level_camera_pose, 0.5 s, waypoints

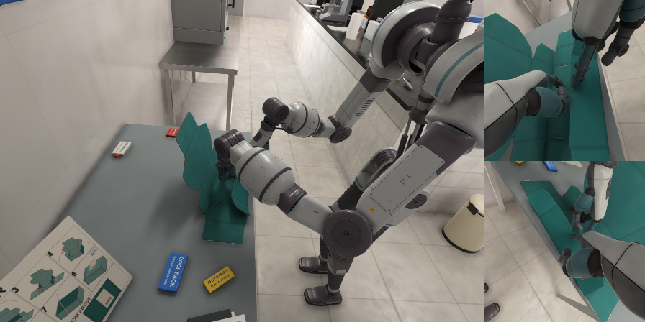R 145 730 892, 28 95 12, -86 31 -41, 0, tips 45 96 118, 36 175 123, 8 50 80. L 1 756 764, 12 95 -27, 38 -30 -88, 0, tips 44 -96 117, 40 -140 148, 8 -50 80. Base. Camera 1575, 5 63 78, 100 -8 0
R536682473528595512414531459000t500500500i500500500m500500500 L500689441512595473538470412000t500500500i500500500m500500500 B500500500

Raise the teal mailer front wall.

R539683473528595512413530462000t500500501i500507490 L501694440516592464536461415000i503507503
